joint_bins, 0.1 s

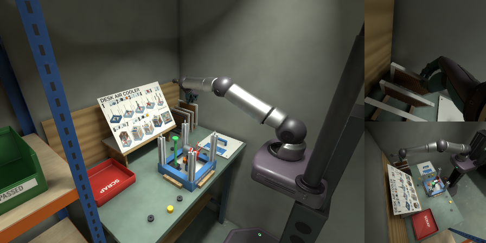R joints 0 69 -32 35 -11 62 89, 769 -242 211, 18 -9 -98, 0 -100 9, 5, tips 15 36 124, 24 56 126, 6 56 125, -10 40 60, -21 39 54. Torso joints 772. Base. Camera -23 831 735, 56 -70 -46, -78 -63 1

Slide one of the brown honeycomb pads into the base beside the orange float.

124 115 126 139 127 130 124 0 128 128 128 128 128 128 128 128 128 128 128 128 128 128 128 128 128 128 128
